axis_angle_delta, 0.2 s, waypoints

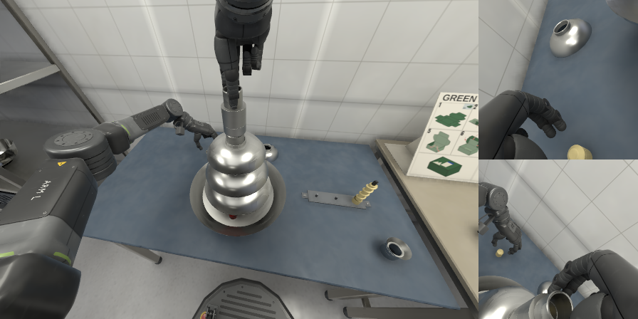R 432 82 424, 0 1 -100, 97 26 0, 29, tips 15 25 124, 24 69 125, 6 69 125, -10 42 56, -22 42 51. L 665 269 60, 0 0 -100, -50 87 0, 47, tips 15 -16 124, 24 -78 126, 6 -78 125, -10 -41 66, -22 -39 60. Base. Head 10 39. Camera 150 17 559, 66 13 -74, 17 -98 -2

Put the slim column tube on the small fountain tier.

right position: 0.0 -0.1 -0.4; rotation: 0.06 -1.00 0.01 0.4; gripper: 1.5; thumb: 0.2 2.0 -0.6; index: -0.1 -1.1 -0.3; middle: 0.0 -1.0 -0.3; ring: 0.0 0.0 0.0; little: 0.1 -0.1 0.1
left position: 0.0 0.0 0.0; rotation: 0.38 0.77 -0.51 0.1; gripper: 4.7; thumb: 0.0 0.0 0.0; index: 0.0 0.0 0.0; middle: 0.0 0.0 0.0; ring: 0.0 0.0 0.0; little: 0.0 0.0 0.0
base: 0.0 0.0 0.0
